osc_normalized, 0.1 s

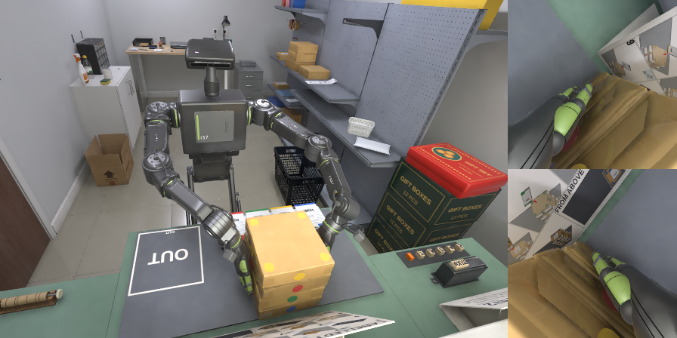R 654 92 922, 9 93 -36, 20 -37 -91, 30, tips 56 104 74, 27 143 98, 4 154 101, -18 145 97, -40 123 85. L 653 202 923, 7 -94 -34, -19 -35 92, 29, tips 55 -104 74, 27 -143 97, 4 -153 102, -18 -144 98, -40 -124 84. Base. Camera 1087 -100 1612, -79 23 -57, 24 97 6

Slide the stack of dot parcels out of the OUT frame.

[-0.001, 0.002, -0.001, 0.000, 0.000, 0.000, 0.70, 0.000, 0.000, 0.000, 0.000, 0.000, 0.000, 0.000, 0.000, 0.000, 0.003, -0.008, 0.007, 0.000, 0.000, 0.000, 0.000, 0.003, -0.005, 0.000, 0.000, 0.000, 0.70, 0.000, 0.000, 0.000, 0.000, 0.000, 0.000, 0.000, 0.000, 0.000, 0.000, 0.000, 0.000, 0.000, 0.000, 0.000, 0.000, 0.000, 0.000]
